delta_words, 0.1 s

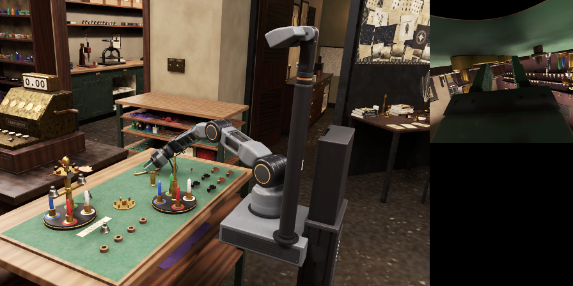R -308 693 1704, -75 61 -26, 33 0 -94, 39. Base. Camera 731, 1 30 95, 100 -4 0

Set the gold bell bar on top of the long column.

R left 2 down 1 tipaway 0 close 39 B500500500
